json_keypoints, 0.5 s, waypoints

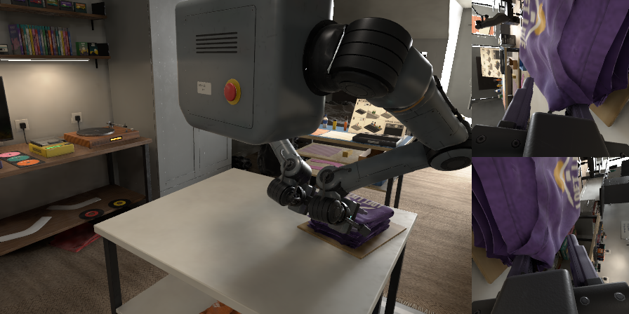R 404 -70 101, 90 0 -44, 44 0 90, 45. L 402 86 101, 90 1 -44, -44 0 -90, 45. Base. Camera -481 -543 577, 61 74 -29, 77 -63 1
{"right": {"points": [296.2, -70.4, 154.0, 389.3, -70.0, 71.6, 418.2, -69.8, 129.9]}, "left": {"points": [294.7, 85.1, 153.7, 388.0, 86.1, 71.5, 416.7, 86.3, 129.9]}, "base": [0.0, 0.0, 0.000]}

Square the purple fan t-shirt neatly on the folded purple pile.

{"right": {"points": [272.4, -70.2, 186.5, 350.5, -69.9, 89.7, 388.8, -69.7, 142.6]}, "left": {"points": [272.0, 84.8, 186.7, 349.6, 85.7, 89.6, 388.2, 86.1, 142.4]}}
